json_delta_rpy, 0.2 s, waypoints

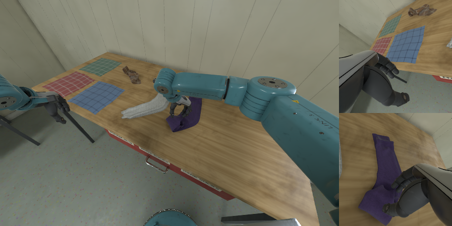R 551 -82 868, -6 18 -98, 29 -94 -19, 42, tips 15 19 125, 21 76 126, 4 76 126. L 516 380 952, 0 0 -100, -95 -30 1, 50, tips 15 -14 124, 21 -79 125, 4 -79 125. Base. Head -5 48. Camera 165 -7 1315, 67 -6 -74, -9 -100 0

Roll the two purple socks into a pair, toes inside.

{"right": {"position": {"x": -4.3, "y": 12.6, "z": -6.7}, "rotation": {"roll": -5.8, "pitch": -1.7, "yaw": 0.1}, "grip": 0.56, "thumb": {"thumb_x": 0.0, "thumb_y": -5.2, "thumb_z": 0.0}, "index": {"index_x": 0.0, "index_y": 5.3, "index_z": 0.0}, "middle": {"middle_x": 0.0, "middle_y": 5.3, "middle_z": 0.0}}, "left": {"position": {"x": -0.2, "y": -0.2, "z": 0.0}, "rotation": {"roll": 0.2, "pitch": -0.1, "yaw": 0.3}, "grip": 0.51, "thumb": {"thumb_x": 0.1, "thumb_y": 0.3, "thumb_z": 0.0}, "index": {"index_x": -0.1, "index_y": 0.1, "index_z": 0.0}, "middle": {"middle_x": 0.1, "middle_y": 0.5, "middle_z": 0.0}}, "base": {"forward": 0.3, "left": 0.6, "turn_left": 0.0}, "head": {"pan": 0.2, "tilt": 0.0}}
